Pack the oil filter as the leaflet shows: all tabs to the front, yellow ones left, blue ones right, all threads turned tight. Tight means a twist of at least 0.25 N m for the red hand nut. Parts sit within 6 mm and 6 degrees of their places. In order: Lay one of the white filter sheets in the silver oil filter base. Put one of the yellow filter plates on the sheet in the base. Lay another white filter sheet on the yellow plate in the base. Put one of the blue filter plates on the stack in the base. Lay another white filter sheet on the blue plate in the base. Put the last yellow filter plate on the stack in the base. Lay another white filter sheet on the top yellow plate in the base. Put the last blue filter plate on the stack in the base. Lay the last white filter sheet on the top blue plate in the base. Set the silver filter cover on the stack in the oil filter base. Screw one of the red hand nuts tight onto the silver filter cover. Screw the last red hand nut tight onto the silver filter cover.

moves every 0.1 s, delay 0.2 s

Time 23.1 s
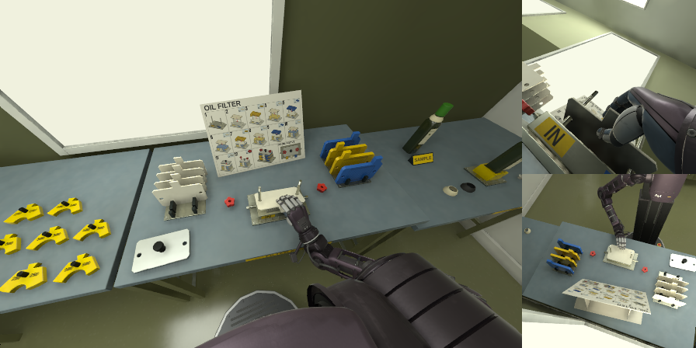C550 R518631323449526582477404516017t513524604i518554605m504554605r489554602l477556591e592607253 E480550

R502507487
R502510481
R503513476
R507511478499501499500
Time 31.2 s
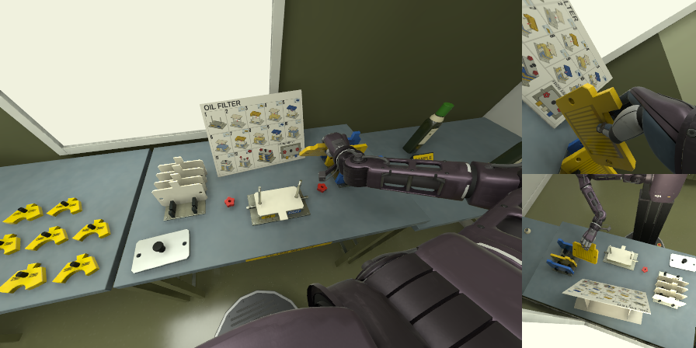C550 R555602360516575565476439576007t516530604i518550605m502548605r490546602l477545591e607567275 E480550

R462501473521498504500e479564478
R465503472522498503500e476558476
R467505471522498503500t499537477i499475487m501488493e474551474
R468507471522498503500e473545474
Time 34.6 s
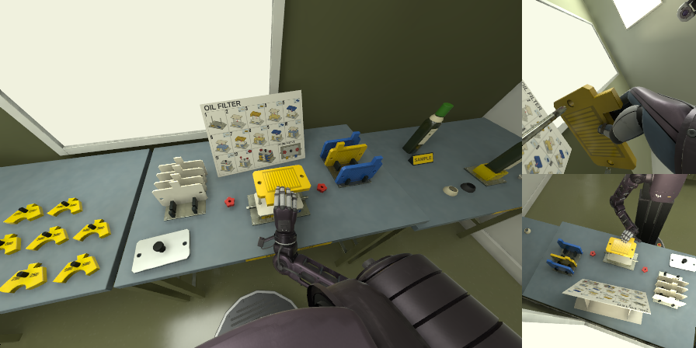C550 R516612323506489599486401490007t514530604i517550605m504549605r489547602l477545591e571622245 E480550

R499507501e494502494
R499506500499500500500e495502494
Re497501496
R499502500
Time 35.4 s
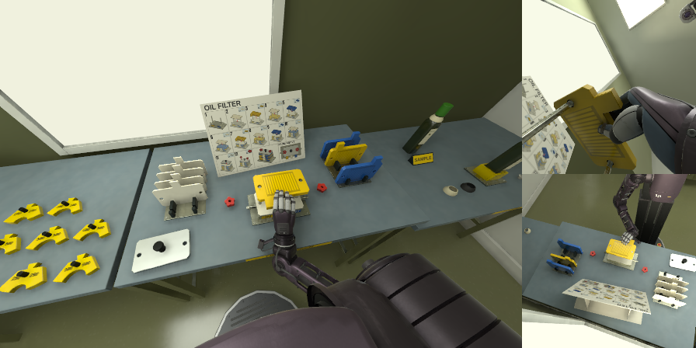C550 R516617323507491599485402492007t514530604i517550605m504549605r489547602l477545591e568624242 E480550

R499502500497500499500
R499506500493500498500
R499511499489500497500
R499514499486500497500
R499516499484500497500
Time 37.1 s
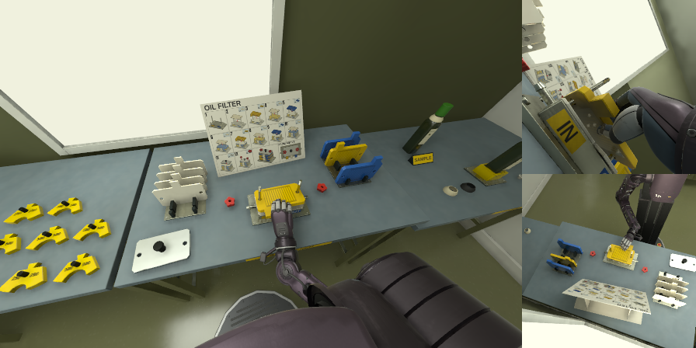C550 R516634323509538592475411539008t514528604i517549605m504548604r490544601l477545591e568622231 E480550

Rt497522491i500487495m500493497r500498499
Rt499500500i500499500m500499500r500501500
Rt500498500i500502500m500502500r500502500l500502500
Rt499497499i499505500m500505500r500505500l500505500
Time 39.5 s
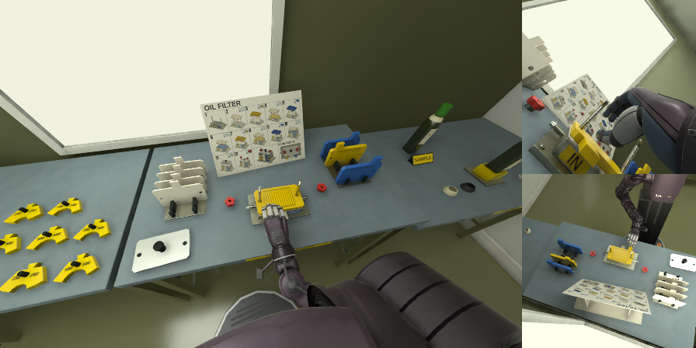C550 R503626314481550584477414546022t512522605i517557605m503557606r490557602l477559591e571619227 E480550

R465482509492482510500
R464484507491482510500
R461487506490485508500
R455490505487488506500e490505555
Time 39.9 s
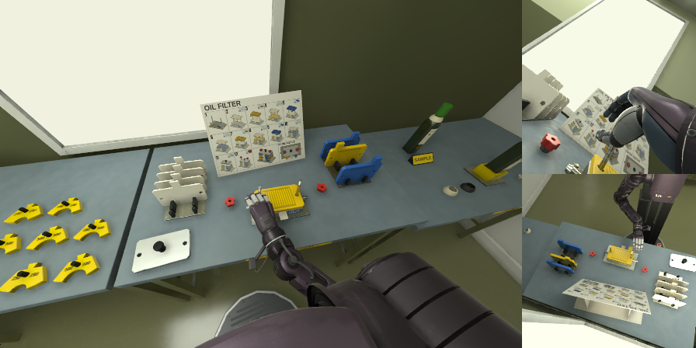C550 R488619317455554571478416549022t513522605i517557605m503557606r490557602l477559591e570622239 E480550

R449493506484493502500e474507557
R445495509481497499500e456509555
R442496513479500495500e440508550
R441495516479502494500e430503545
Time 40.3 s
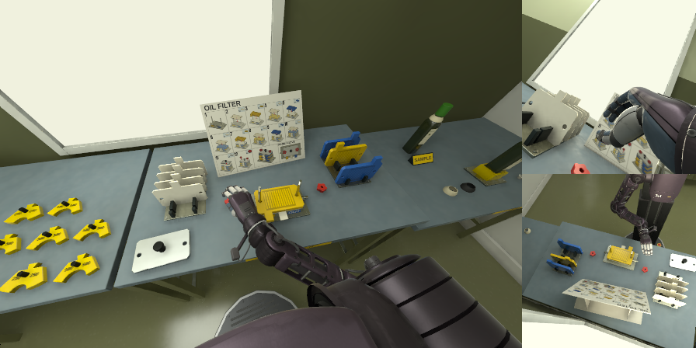C550 R470617320445564554476426563022t513522605i517557605m503557606r490557602l477559591e561625260 E480550

R441493519479502493500
R441492521479502493500
R443491522480502494500
R445491522481502495500e435471534
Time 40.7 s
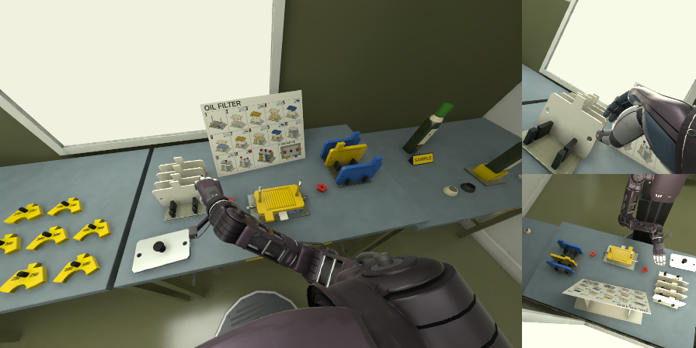C550 R448615326453581535472449581022t513522605i517557605m503557606r490557602l477559591e533624276 E480550

R453492519483502496500e452467537
R466494515487501497500e469468534
R480496510492501498500e484477523
R491498505e495487514
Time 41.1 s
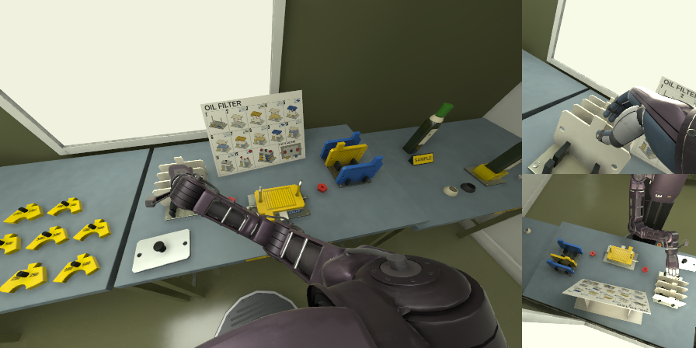C550 R429612333459590516471470591022t513522605i517557605m503557606r490557602l477559591e513612289 E480550

Re501494508
hold
hold
hold
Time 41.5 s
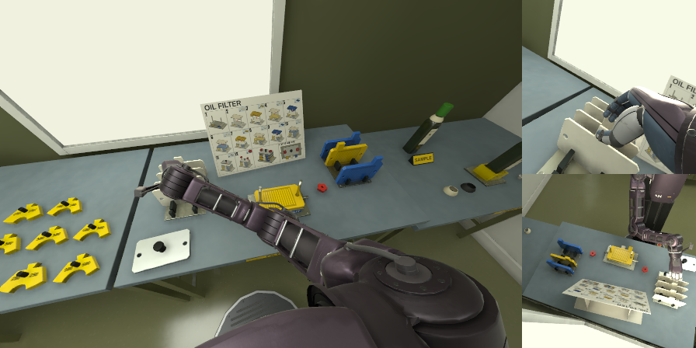C550 R427612335459590514471473592022t513522605i517557605m503557606r490557602l477559591e512609293 E480550

hold
hold
hold
R501500499
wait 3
R499505501497502499500t500501500m500499500r500497500l500497500
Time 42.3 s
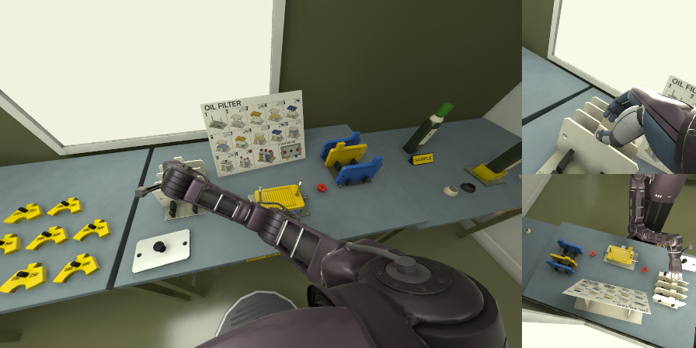C550 R427612334459590514471473592022t513522605i517557605m503557606r490557602l477559591e512609293 E480550

R499512502494504498500t501509498i500496499m500497499e498496504
R499523503490507497500t500503500i500497500m500497500e499493507
R500532503488509497500t501512497i500494499m500496499e500492510
R500531501489508497500t500498501i500500501m500499500e500492508
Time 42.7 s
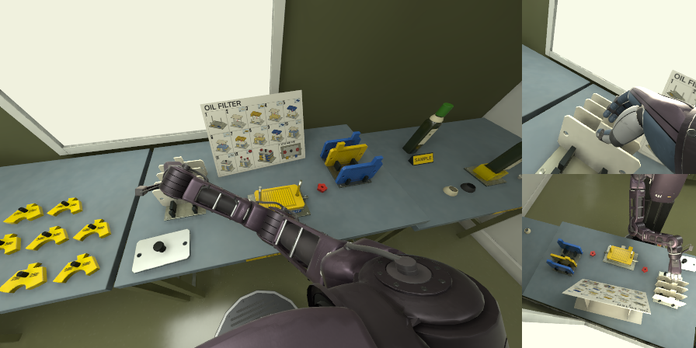C550 R427616335462592509475480595015t513527604i517554605m503555605r490555602l477556591e511608294 E480550

R500525500493506498500e501494507
R500513499496503499500e501496505
hold
R500500499
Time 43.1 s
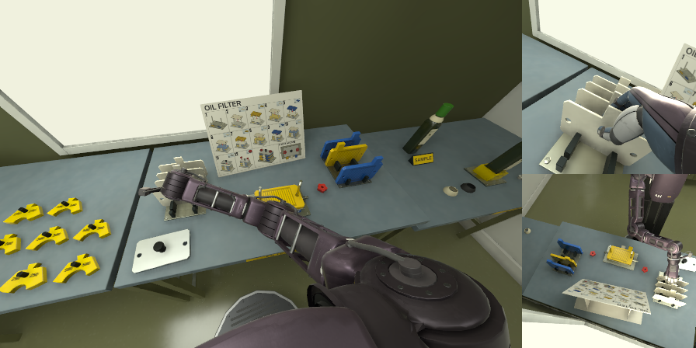C550 R427627336465594502484492598015t513526604i517554605m503553605r490554602l477556591e512605297 E480550

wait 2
Rt500505500i500494500m500496500r500496500l500495500
hold
Rt500505500i500494500m500495500r500496500
Rt500505500i500493500m500495500r500496500l500495500
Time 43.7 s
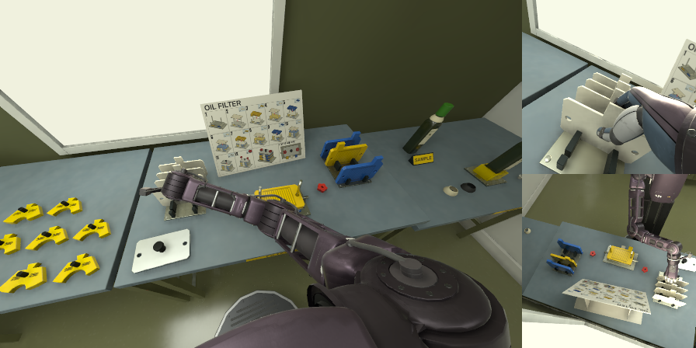C550 R427627336465594501484492598010t513528605i517550606m503551605r490552602l477553591e512605297 E480550

Rt500505500i500494500m500495500r500496500
Rt500505500i500494499m500495500r500496500l500496500
R500497499t499500500i500497499m500495500r500496500l500495500
R500493499t501516493i499489496m501497498r500492500l500492500
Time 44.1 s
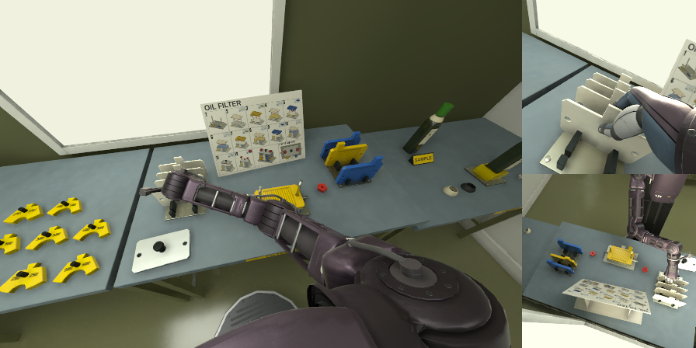C550 R427627336465594502484492598001t513531605i517545606m503546605r490547602l477548591e512605297 E480550

R500484500t504532483i499482492m501494496e502488512
R499475500501499501500t507542472i498476487m501491494r501491497l501495499e508468532
R504472501502498502500t507540472l503496499e518457542
R511475504502495504500t507540473i498476487r502492496e527464535
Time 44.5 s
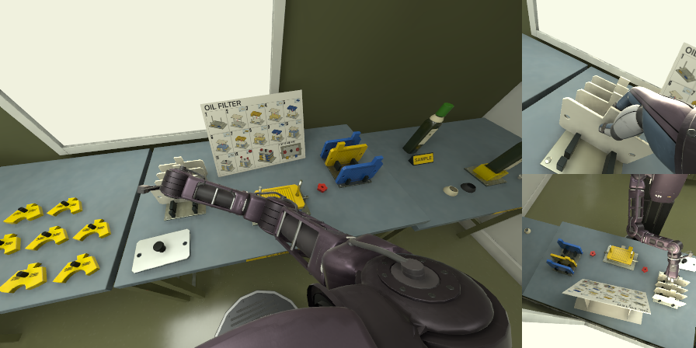C550 R427621336464593502483492598000t513533605i517543606m504544604r489543603l475543592e513600302 E480550

R519482506503492507500e536482522
R525489508505488511500t504538474i497473485r501496498l500499499e547497512
R531495507507487512500i497472484e555509503
R536495507510487513500e558513496
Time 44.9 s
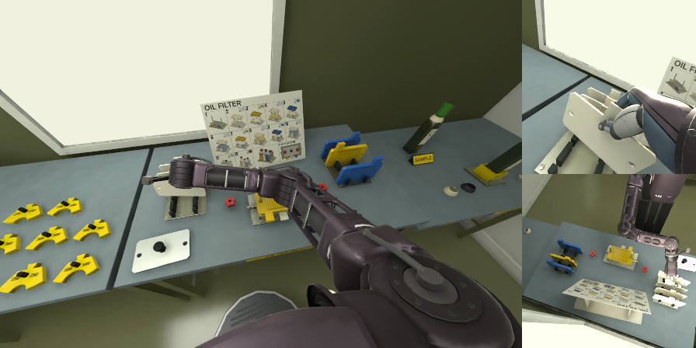C550 R433614338456590502474485595000t515535604i518545606m504543604r490540602l478539591e526591313 E480550

R539495505513488512500
R541494503516490511500
R542494500517492510500
R542493498518495509500
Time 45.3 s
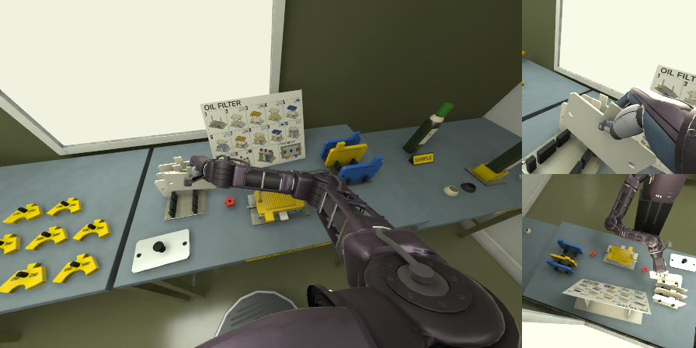C550 R447612341442581508463465586000t515535604i518545606m504543604r490540602l478540591e548595310 E480550

R543494496520497508500
R543494494521499507500
R542494492521500506500
R541494491521502505500e537511462
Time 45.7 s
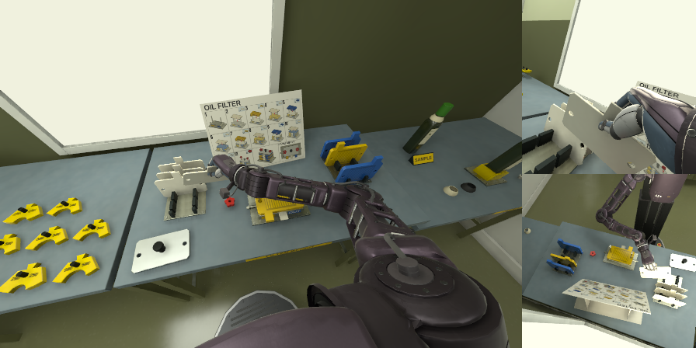C550 R464609340433570524464440572000t515535604i518545606m504543604r490540602l478540591e568599300 E480550

R540495491521503504500
R538496490521504505500t502537475r501496498
R536496490521505505500
R535496489521506505500
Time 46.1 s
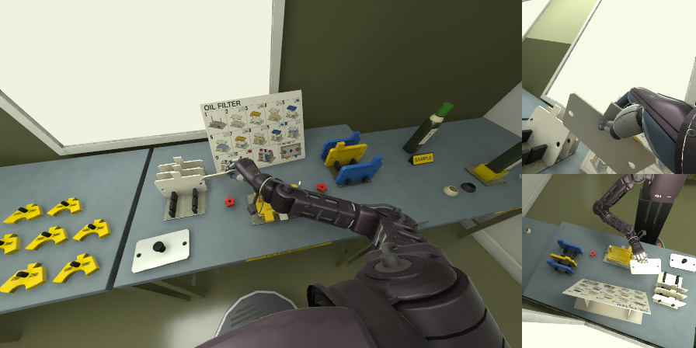C550 R480606337430556544470421553000t515534604i518545606m504543604r490540602l478540591e581604284 E480550

R531496490519506504500
R527499492516506503500
R524503494513506502500e428546416
R524505493512507501500e421533428
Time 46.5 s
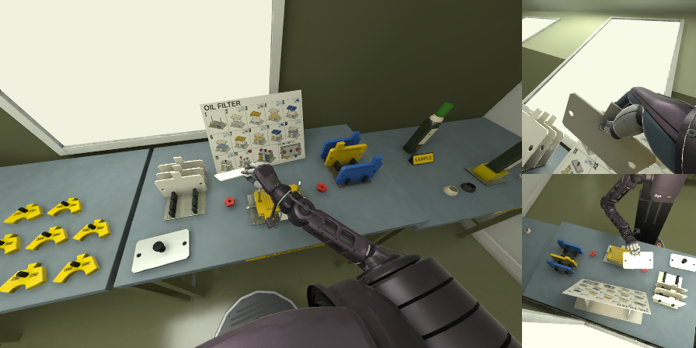C550 R492603334430538561478408532000t515534604i518545606m504543604r490540602l477540591e576619256 E480550

R526503489515507502500e434517448
R530503488518507502500e452506462
R532504487520508503500e469501473
R532505486521508502500e482499481
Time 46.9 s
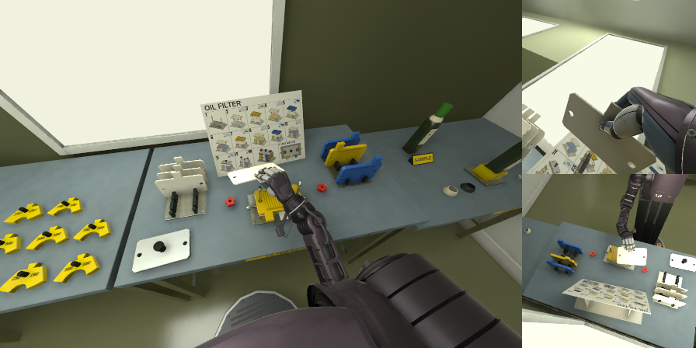C550 R503605331436524573481403516000t515534604i518545606m504543604r490540602l477540591e551628233 E480550

R529508485520508502500e492499486
R525511486518507501500e499498491
R518511489513505501500e505498495
R511509493509503500500e508498498
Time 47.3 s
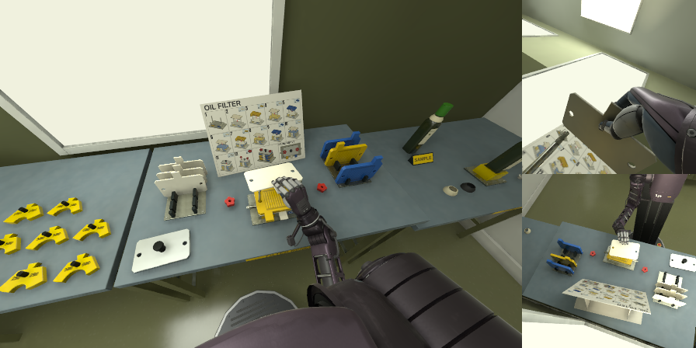C550 R515607325444503583484402492000t515534604i518545606m504543604r490540602l477540591e546627227 E480550

R505505497
hold
hold
Rt501537475i497472484m500493496
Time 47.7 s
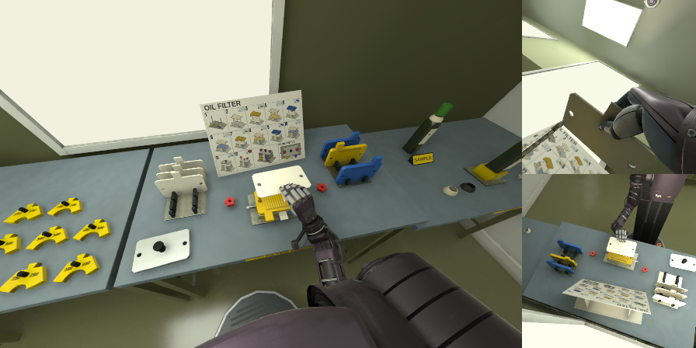C550 R519610323446496584483403485000t515534604i518545606m504543604r490540602l477540591e547627226 E480550

hold
hold
R498500501
hold
R498500501
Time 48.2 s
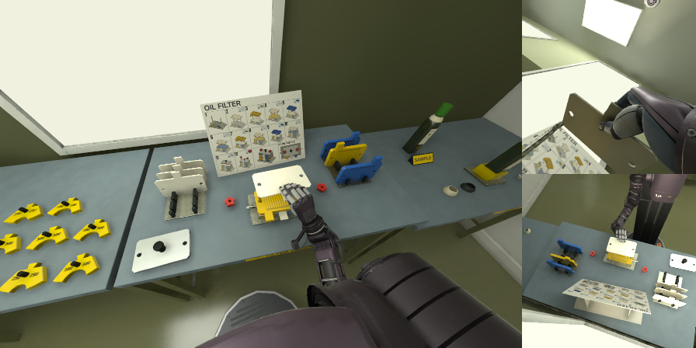C550 R519610323446496584483403485000t514534604i518545606m503543604r490540602l477540591e548627226 E480550

hold
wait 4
Re508499500
Re523496502
Re535493504
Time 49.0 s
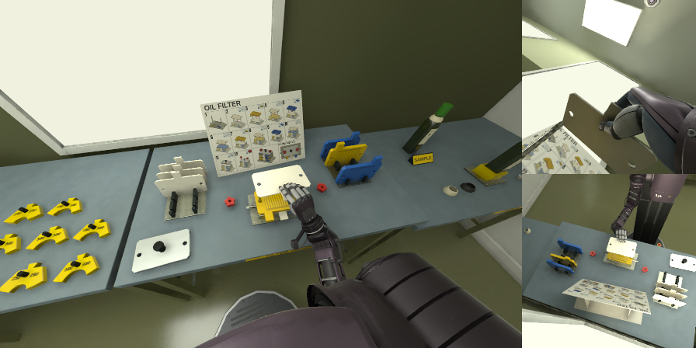C550 R518610323446496584484403485000t514534604i518545606m503543604r490540602l477540591e548627227 E480550

Re539491506
Re537491508
Re532491509
R499502500499501500500t500537476m501494497r501495497
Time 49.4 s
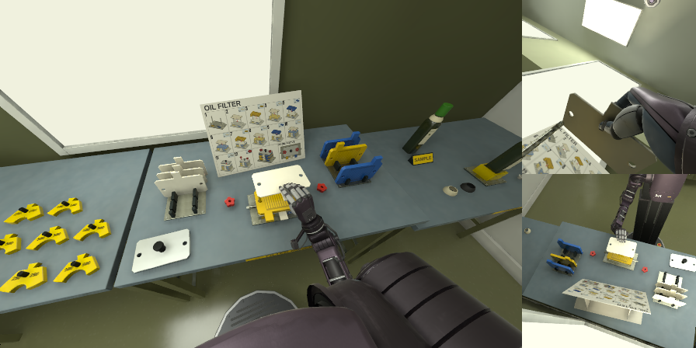C550 R518610323446496584484403485000t514534604i518545606m503543604r490540602l477540591e562624228 E480550

R499504500498502500500
R499507500496503500500
R499508500496504500500
R499509501
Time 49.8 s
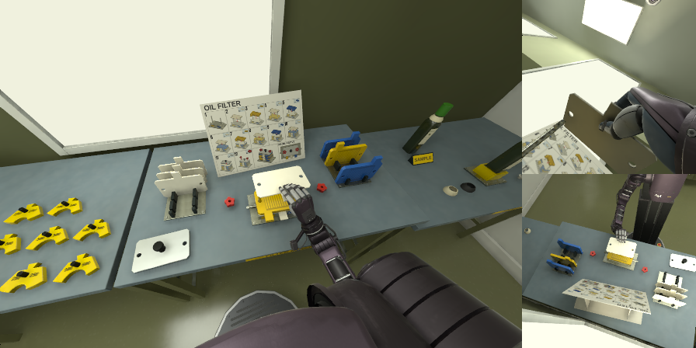C550 R518611323448498585483402488000t514534604i518545606m504543604r491540602l477540591e565622229 E480550

R499510501
R499510501
R499509501499500500500
R499507501
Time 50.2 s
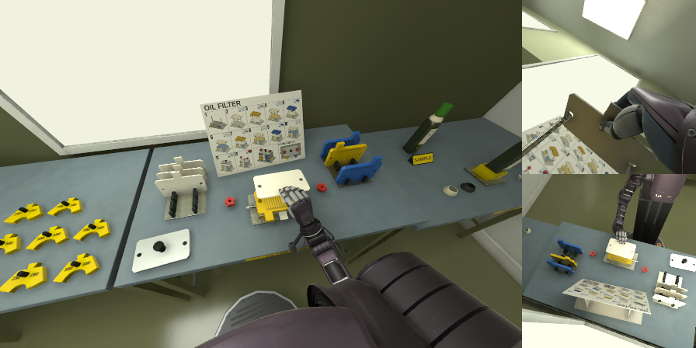C550 R519615324450500587483402490000t514534604i518545606m504543604r491541602l477540591e563623228 E480550

R498504501
R498502500r500496497l501500500
hold
hold
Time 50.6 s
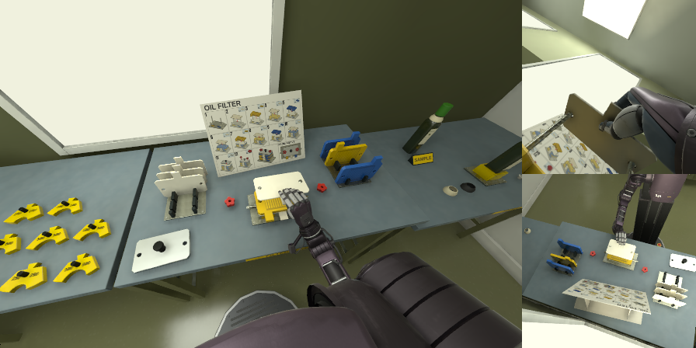C550 R518617324450500587484402491000t514534604i518545606m504543604r491541601l477540591e563623228 E480550

hold
R499504501498500500500
R499509501495500499500
R499516501491500499500
R499521501488500498500
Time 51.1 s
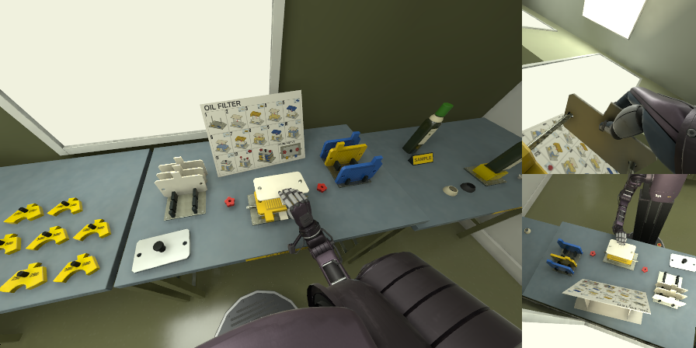C550 R518618324450502587484402493000t514534604i518545606m504543604r490541601l478540591e563623228 E480550

R499522501488501498500
R499519501489501498500
R499514501492500499500
R499508501495500499500
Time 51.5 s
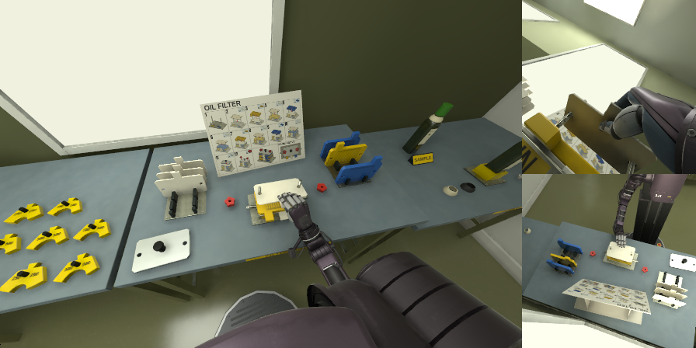C550 R518626324451515586481402507000t514534604i518545606m504543604r490541601l478540591e564622226 E480550

R499504501
hold
hold
Ri497471483m500494497r501497498l501499499
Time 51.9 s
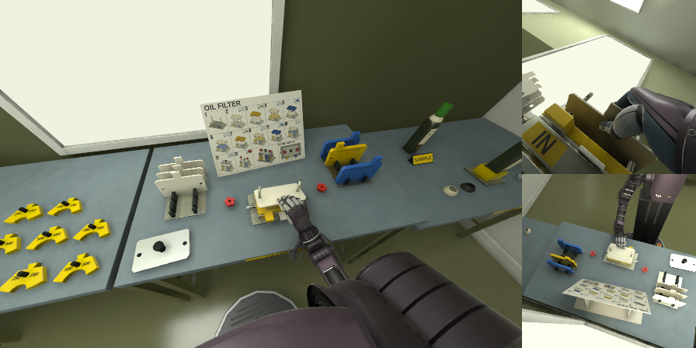C550 R518629324451521585481403513000t514534604i518545606m504543604r490541601l478540591e565622226 E480550

hold
R499500500t498521491i498485494m500497499r500498499l501500500
Rt501500500i501500500m501500500r499500500l500500501
Rt500498500i500502500m500502500r500502500l499502500
Rt499497499i497505500m500505500r500504500l499503500
Rt499493499i499512500m500510500r500508500l499513501
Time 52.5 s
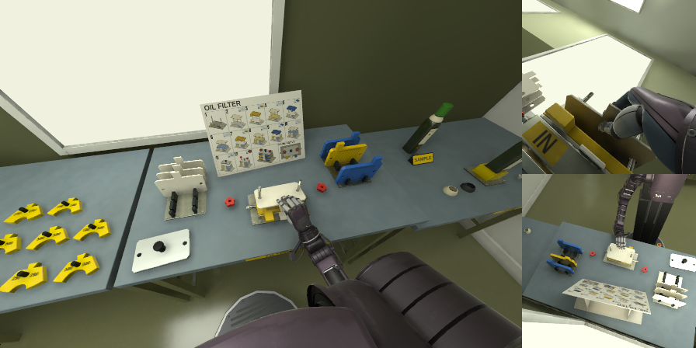C550 R518629324451521585481403513000t515532605i520545606m504544605r489542601l478541591e565622226 E480550

Rt498492499i500511498m500508500r500509501l499511501
Rt498494500i499506499r500508501
Rt499498500i499500499r500505501l500506500
Rl500504500
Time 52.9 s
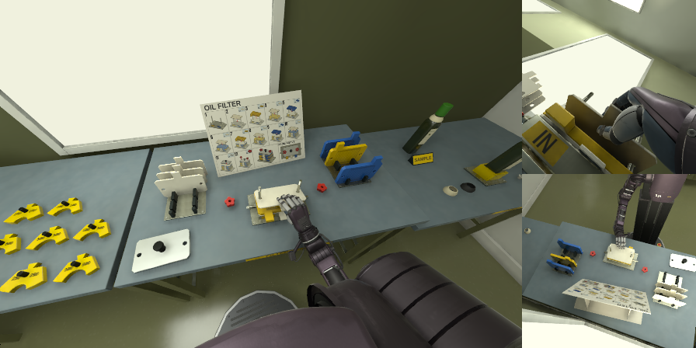C550 R518629324451521585481403513016t514525604i519555605m504553605r490550602l477551592e565622226 E480550

R499500499i500498500
R499501498r500501500
R499502497
R500505494
